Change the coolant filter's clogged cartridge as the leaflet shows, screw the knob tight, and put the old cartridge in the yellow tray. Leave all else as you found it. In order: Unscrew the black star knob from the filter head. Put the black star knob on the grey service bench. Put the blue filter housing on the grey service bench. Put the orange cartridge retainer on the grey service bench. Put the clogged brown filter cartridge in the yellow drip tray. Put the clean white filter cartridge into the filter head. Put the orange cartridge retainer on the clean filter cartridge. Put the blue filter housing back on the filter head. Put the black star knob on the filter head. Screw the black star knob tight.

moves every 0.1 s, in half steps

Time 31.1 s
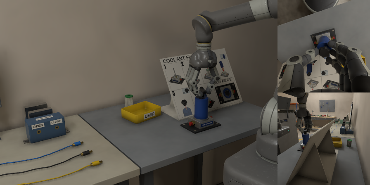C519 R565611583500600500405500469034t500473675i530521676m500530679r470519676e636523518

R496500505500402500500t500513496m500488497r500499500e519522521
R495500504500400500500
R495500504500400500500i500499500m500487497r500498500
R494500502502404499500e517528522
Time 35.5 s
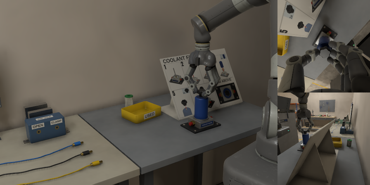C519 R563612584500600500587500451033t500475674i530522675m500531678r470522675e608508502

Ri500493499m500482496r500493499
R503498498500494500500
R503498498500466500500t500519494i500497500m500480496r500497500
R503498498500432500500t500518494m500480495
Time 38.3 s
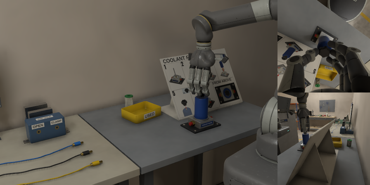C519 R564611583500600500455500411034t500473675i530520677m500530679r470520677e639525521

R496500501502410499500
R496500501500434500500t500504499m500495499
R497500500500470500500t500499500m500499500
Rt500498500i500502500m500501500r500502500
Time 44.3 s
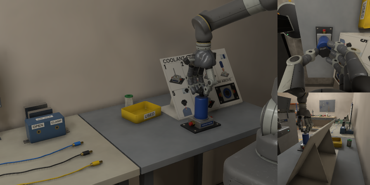C519 R564611582500600500442500582033t500473676i530519676m500530679r470519676e625514510

R499500506499398498500t500507498m500490498
R499500506499398498500e527524525
R499500506500398500500i500501500m500491498r500501500
R499500506500398500500i500501500r500501500e527524522
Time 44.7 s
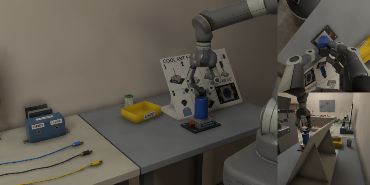C519 R564611583500600500401500516034t500472676i530520677m500529679r470520677e632518514

R498500504500398500500
R498500504500400500500r500501500
R498500504502402499500e519520521
R497500502500404497500
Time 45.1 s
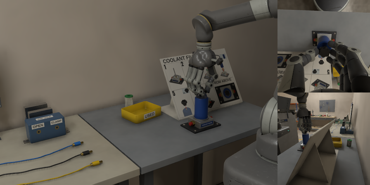C519 R564611583500600500418500442034t500472676i530521677m500530679r470521677e637523518

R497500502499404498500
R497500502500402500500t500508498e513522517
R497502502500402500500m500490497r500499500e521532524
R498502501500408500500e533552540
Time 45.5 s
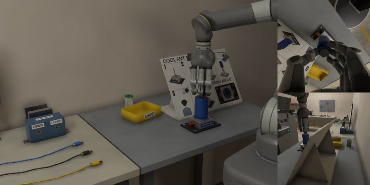C519 R564611584500600500480500402034t500473676i530521677m500530679r470521677e641528523

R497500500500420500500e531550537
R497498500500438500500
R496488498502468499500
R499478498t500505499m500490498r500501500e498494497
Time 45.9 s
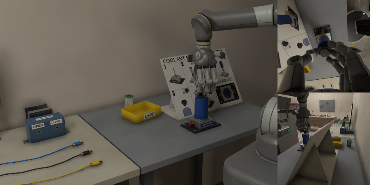C519 R564610584500600500526500404034t500474676i530521677m500531679r470520677e645534527

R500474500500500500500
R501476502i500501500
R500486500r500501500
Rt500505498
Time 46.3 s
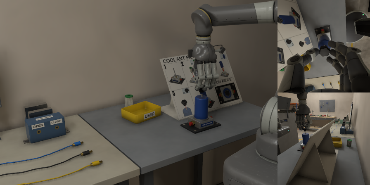C519 R564605584500600501527501404034t500473676i530521677m500530679r470521677e644533526

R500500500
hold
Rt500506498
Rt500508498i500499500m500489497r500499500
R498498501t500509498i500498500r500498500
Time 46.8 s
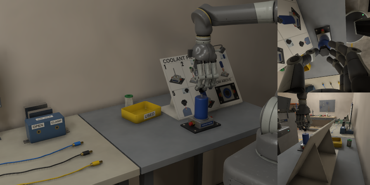C519 R564605584500600500527500404034t500473676i530521677m500530679r470522677e644533526

R490488500500506500500t500509497
R477486500500518500500m500488497
R451508502500540500500t500508498m500489497
R427532503500558500500t500506499i500501500m500490498r500501500e450512541
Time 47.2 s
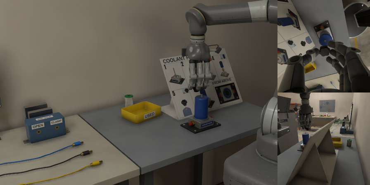C519 R556605584500600500504500400033t500474676i530520677m500530679r470520677e639532528

R412542504500566500500t500505499e441520548
R411546503500570500500t500504499i500502500m500491498r500502500e437522546
R410546504501574502500t500503499e433522544
R410550504501574502500e433526541
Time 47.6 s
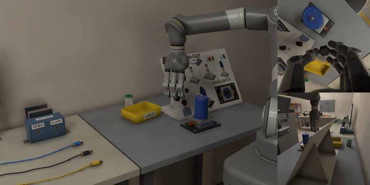C519 R536615585501600500451500413034t500473676i530522677m500530679r470522677e625536539

R418558502501572502500e439532539
R431566502501570502500t500506498m500490497
R454576503501560502500t500507498i500499500r500499500
R476580501502550503500t500508498m500489497
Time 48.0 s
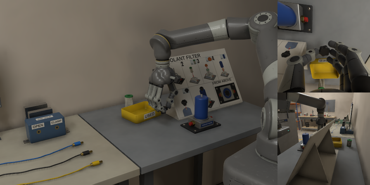C519 R523631586501600500415501447034t500473676i530522677m500530679r470522677e612543547

R493576500502540503500i500498500r500498500e501538524
R500566500501530502500
R502548499501518502500m500490498
R502528499t500505498i500501500m500493498r500501500
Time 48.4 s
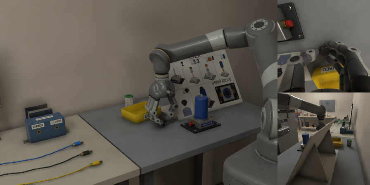C519 R522644586501600500406501465034t500473676i530520677m500530679r470520677e611550551

Rt500502499i500501500m500497499r500501500
R501504502t500499500m500501500
Rt500497500i500502500m500502500r500502500
R500500500t500496500i500504500m500503500r500504500
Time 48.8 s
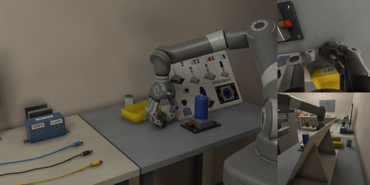C519 R522645586500600500406500465038t500471676i530522677m500532679r470522677e611551551

Rt500495500i500505500m500504500r500505500
Rt500489500i500514500m500509499r500514500
Rt500491500i500513501m500505499r500513501
Rm500502499
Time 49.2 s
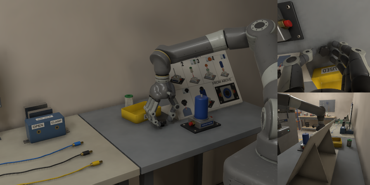C519 R522645586500600501406500465053t500462676i530534678m500539678r470534678e611551551

hold
R500498500t500496500i500505500m500502500r500505500
R500482500t500489500i500512500m500510500r500512500
R500462500500502500500
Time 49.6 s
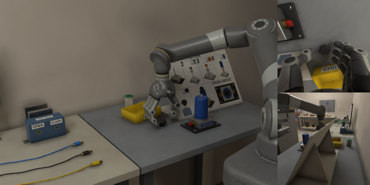C519 R522642586500600501406500465064t500456676i530543678m500543678r470543678e611550551

R504436499500510500500e507472482
R512418499501524502500e516462475
R525426496505552504500e530456467
R536444495508578507500e539456462
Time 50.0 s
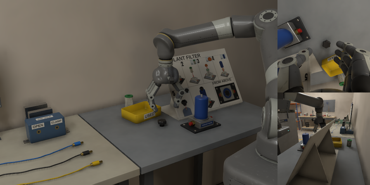C519 R526626585499600504400499495074t500450676i530548678m500548678r470548678e615541545

R540462497509588508500e544462461
R540472497507588510500e540468464
R541478494506588511500e541470461
R544478494505588514500e541468458
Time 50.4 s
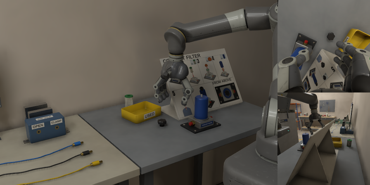C519 R535620584496599512420489559074t500450676i530548678m500548678r470548678e625534536

R542476496505590516500e541470456
R542476496506590518500e537470454
R542478496505590519500e537470449
R542476496504590522500e535472448
